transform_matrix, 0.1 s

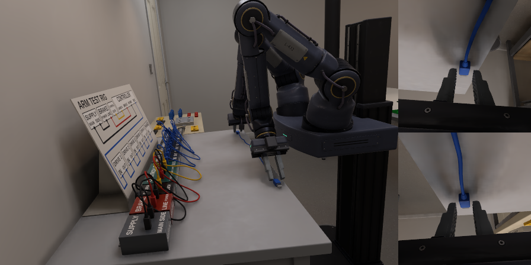R 301 -315 27, 0 -67 -75, 100 1 -1, 24. L 289 295 27, -2 67 -75, -100 -2 0, 24. Base. Camera 507 1014 371, 0 -97 -25, -99 3 -10
right matrix: -0.014 1.000 0.000 0.301 0.745 0.010 -0.666 -0.315 -0.666 -0.009 -0.746 0.027; gripper: 0.024
left matrix: 0.018 -1.000 -0.017 0.289 -0.745 -0.025 0.666 0.295 -0.667 0.000 -0.745 0.027; gripper: 0.024
base: 0.000 0.000 0.000

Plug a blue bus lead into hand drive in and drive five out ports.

right matrix: -0.013 1.000 0.002 0.301 0.746 0.011 -0.666 -0.315 -0.666 -0.007 -0.746 0.017
left matrix: 0.019 -1.000 -0.015 0.289 -0.745 -0.024 0.666 0.295 -0.666 -0.001 -0.746 0.017
